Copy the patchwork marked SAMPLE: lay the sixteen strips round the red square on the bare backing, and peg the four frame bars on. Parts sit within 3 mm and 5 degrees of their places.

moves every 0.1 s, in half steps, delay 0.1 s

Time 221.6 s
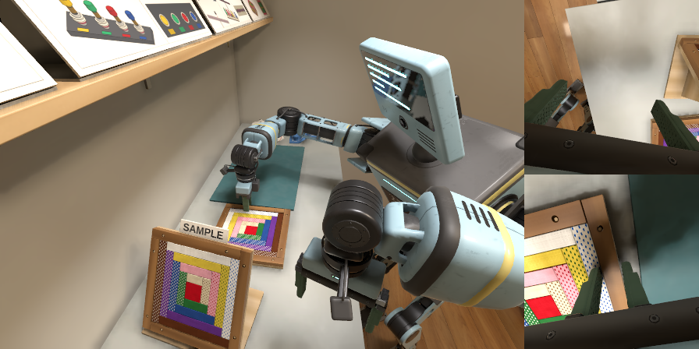C533 R482662440498600501519500598027e524603505 L527614315500600500415500552110e599574293

hold
R500480500
R500456502e504478500
R503434512e510470508
R511422527500500498540e517470521
R519420553500500498540
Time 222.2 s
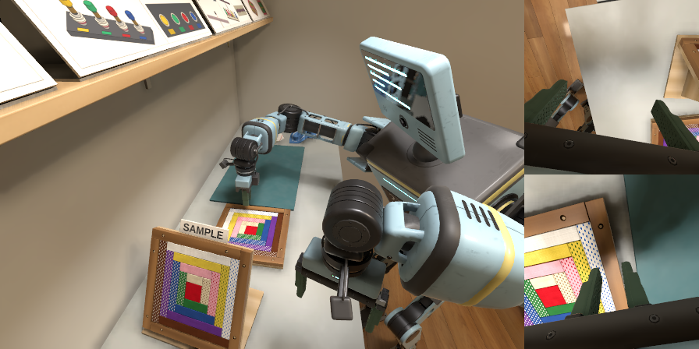C533 R482654441498600500519500598027e525600506 L527613315500600500415500552110e600574293

R526428575500500498540
R530454590
R530482592500500498500
R530496590
R528500583500500498500
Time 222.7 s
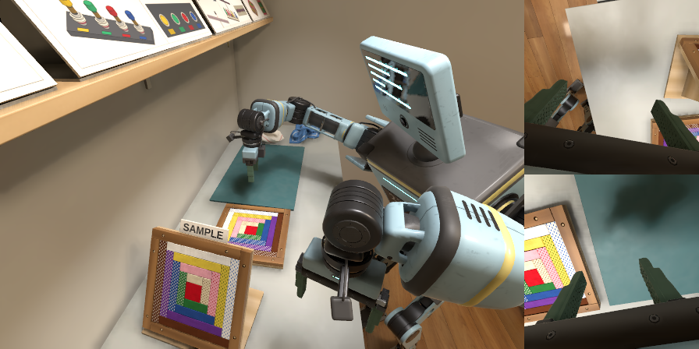C533 R488639460499600500519500598070e535598521 L527614315500600500415500552110e600574293

R521500563
R512500539
R505500516
hold
hold
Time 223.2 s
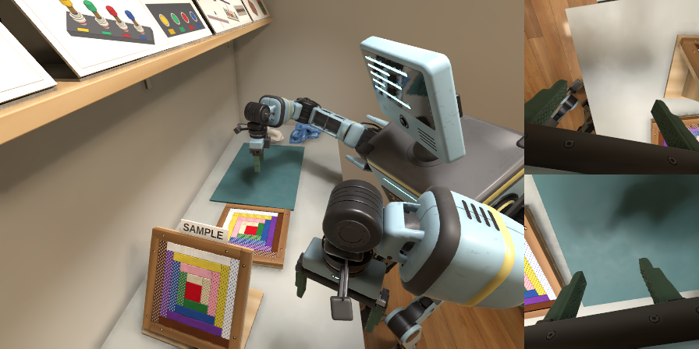C533 R493639475500600500519500598070e544602530 L527614315500600500415500552110e600574293

hold
hold
hold
hold
hold
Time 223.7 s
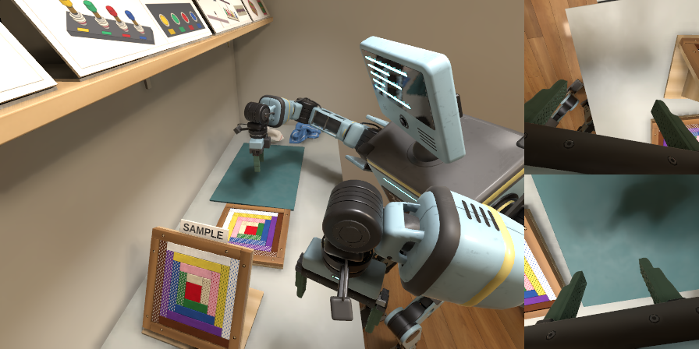C533 R493639475500600500519500598070e544602530 L527614315500600500415500552110e600574293

hold
hold
hold
hold
hold
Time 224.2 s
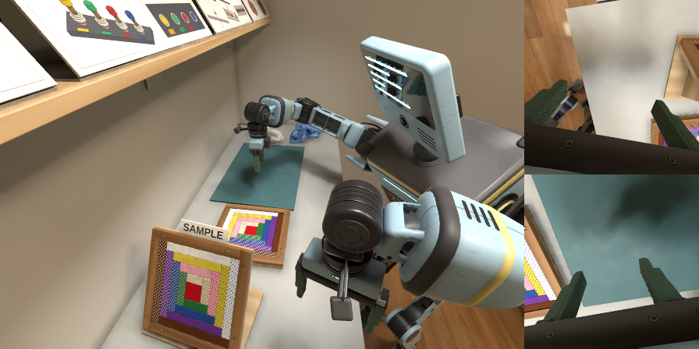C533 R493639475500600500519500598070e544602530 L527614315500600500415500552110e600574293

done
